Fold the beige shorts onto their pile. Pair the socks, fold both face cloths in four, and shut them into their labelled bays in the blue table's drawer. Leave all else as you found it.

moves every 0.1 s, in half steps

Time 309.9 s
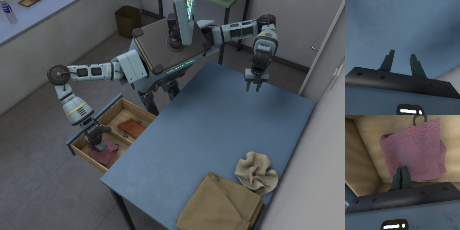C551 R384816447483598511582520447004e359706481 L596760502500600500600500492041e620709575

R498510501
R496512502
R496512502
R496508502
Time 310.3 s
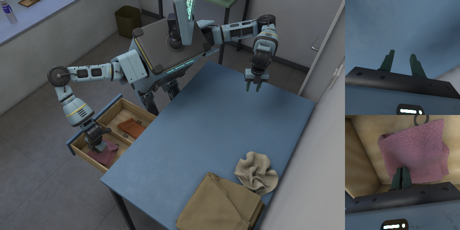C551 R383819447483598511582520447004e360707480 L596760502500600500600500492041e620709575

R493502504
R489500506
R489500508
R489500506
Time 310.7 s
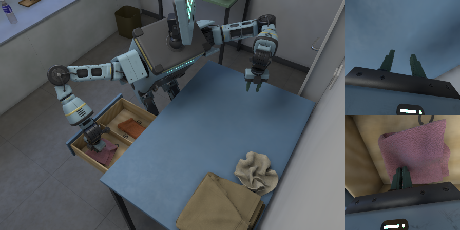C551 R381819448483598511582520447004e359706481 L596760502500600500600500492041e620709575

R489500506
R489500506
R489500506
R489500506
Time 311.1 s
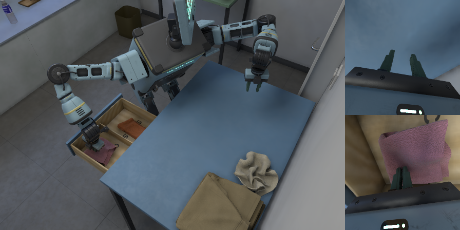C551 R379819449483598511582520447004e359705482 L596760502500600500600500492041e620709575

R489500506e498502508
R491502505
R489502506
R489500506
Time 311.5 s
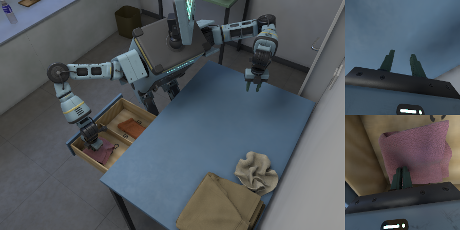C551 R377819450483598511583520447004e359705483 L596760502500600500600500492041e620709575

R491500505
R495498503
R496494502
R500490500
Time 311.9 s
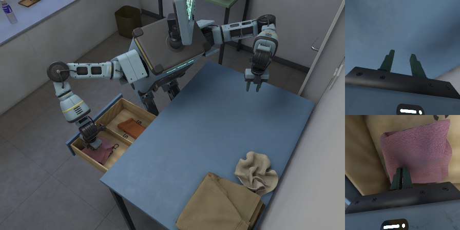C551 R375818451483598511582520447004e359704484 L596760502500600500600500492041e620709575

R502490499
R502490499
R500488500
R500488500
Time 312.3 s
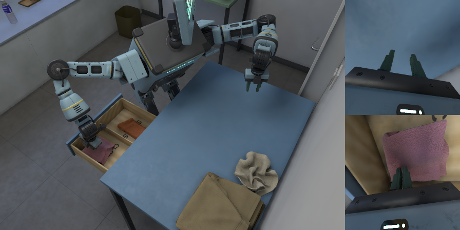C551 R376815451483598511582521447004e359702486 L596760502500600500600500492041e620709575

R502488499
R502490499
R500490500
R500488500
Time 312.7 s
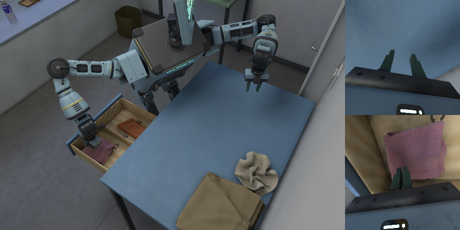C551 R376813451483598511582521447004e359701487 L596760502500600500600500492041e620709575

R500488500
R503488501
R503488501
R500488500
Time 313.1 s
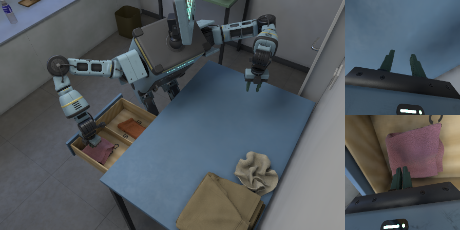C551 R376810451483598511582521447004e360699488 L596760502500600500600500492041e620709575

R500490500
R500490500500500500505
R500488500e499500510
R500488500499500498500
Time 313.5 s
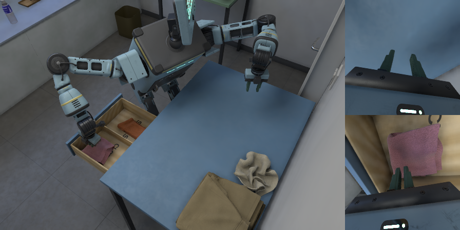C551 R376808451483598511583520447008e360698490 L596760502500600500600500492041e620709575

R500490500
R500490500499500498500
R503488501498500496500
R503488501
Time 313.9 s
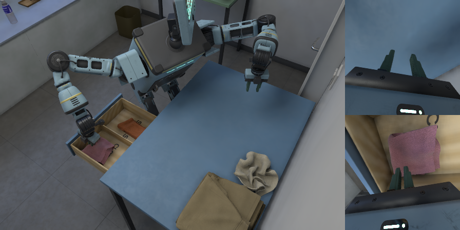C551 R376805451485598510583518447008e359697493 L596760502500600500600500492041e620709575

R501488502499500498500
R500488500499500498500
R500490500498500496500
R500490500498498496505
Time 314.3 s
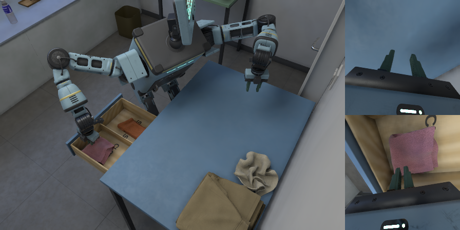C551 R377803451487599509583516447008e360695495 L596760502500600500600500492041e620709575

R500488500
R500488500499500498500
R501490502498500496500
R501490502
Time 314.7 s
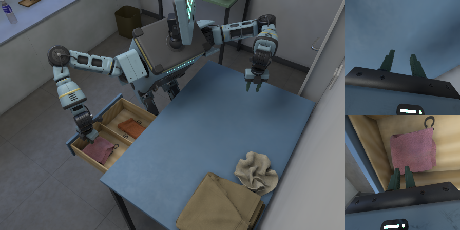C551 R377801452489599508584514448013e360694498 L596760502500600500600500492041e620709575

R501488502498500496500
R500488500
R500488500498500496500
R501490502
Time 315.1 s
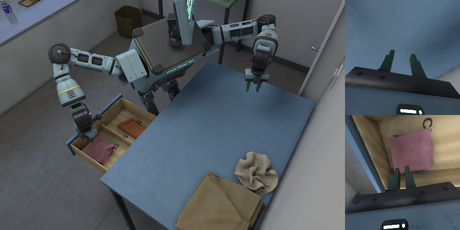C551 R377798452491599507584511447013e360692501 L596760502500600500600500492041e620709575

R499490503499500498500
R501488502498498496500
R500488500
R501488502497500499504
